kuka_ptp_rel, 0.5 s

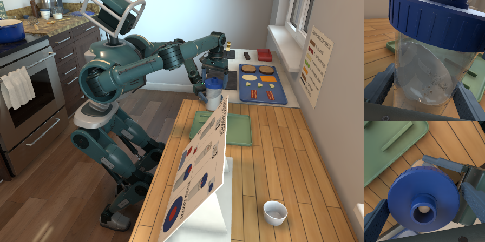R joints 113 -1 -101 64 -65 90 -2, 490 56 138, 0 0 -100, -90 43 0, 104. L joints 81 55 -104 118 141 12 116, 493 55 54, 57 -80 -20, -82 -58 -1, 77. Torso joints 245. Base. Camera 544 -1151 643, -15 84 -52, 98 18 1

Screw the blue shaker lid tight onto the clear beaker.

R: PTP_REL {A1 -3.57, A2 0.56, A3 5.95, A4 0.10, A5 -5.84, A6 3.37, A7 -56.76}
L: GRIP(66.8)
